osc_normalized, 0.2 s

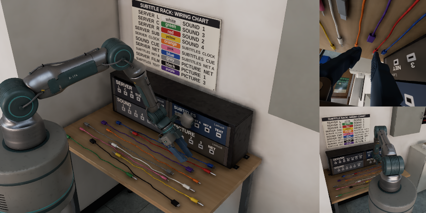R 522 -471 79, 0 -67 -74, 99 -10 10, 30. Base. Camera -738 -980 1170, 76 40 -52, 46 -89 -1

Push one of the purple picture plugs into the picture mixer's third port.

[0.010, -0.027, -0.107, -0.166, 0.023, -0.021, 0.26, 0.000, 0.000, 0.000]
